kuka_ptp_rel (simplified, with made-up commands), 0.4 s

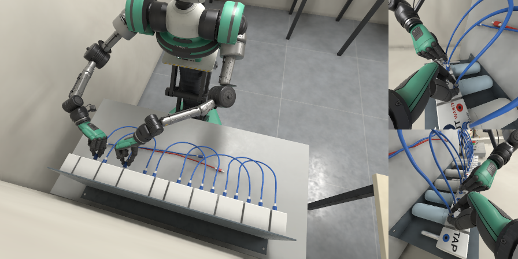R joints 48 45 -34 84 86 -51 -97, 648 -226 205, 76 2 -64, -2 100 0, 2, tips 16 37 124, 15 61 126, 6 45 62, -11 43 56, -22 42 51. L joints 60 6 -49 71 48 -51 -63, 652 -88 206, 71 -2 -70, 3 100 0, 2, tips 15 -35 124, 16 -58 126, 7 -45 63, -10 -43 56, -22 -42 50. Torso joints 302. Base. Camera 832 272 1022, -43 -14 -89, -26 97 -2

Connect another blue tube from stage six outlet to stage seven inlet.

R: PTP_REL {A1 1.27, A2 -1.44, A3 -0.33, A4 -2.51, A5 0.02, A6 -0.48, A7 -1.16}
R: GRIP(0.0)
R: SET_thumb({thumb_x -0.5, thumb_y 3.2, thumb_z -1.7})
R: SET_index({index_x 0.5, index_y -2.3, index_z -1.4})
L: PTP_REL {A1 0.90, A2 -0.92, A3 0.20, A4 -2.72, A5 1.03, A6 0.65, A7 -1.58}
L: GRIP(0.0)
L: SET_thumb({thumb_x 0.6, thumb_y -3.4, thumb_z -1.9})
L: SET_index({index_x 0.8, index_y 2.2, index_z -1.4})
SET_base({forward -0.4, left 0.1, turn_left -0.01})
